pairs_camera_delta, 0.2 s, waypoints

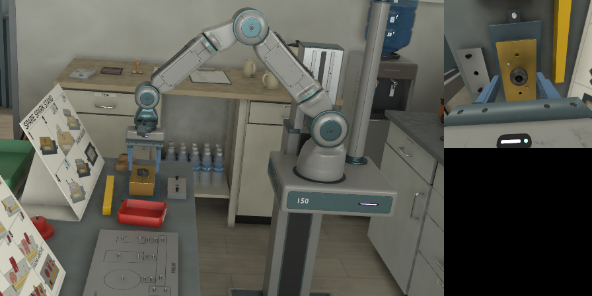R -236 57 1727, -9 94 34, -99 -6 -10, 69. Base. Camera 734, 9 -94 -34

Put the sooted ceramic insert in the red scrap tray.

position x=-2 y=+9 z=+3 rotation rx=+0.0 ry=-0.1 rz=+0.4 | base forward=+0 left=+0 turn_left=+0.0
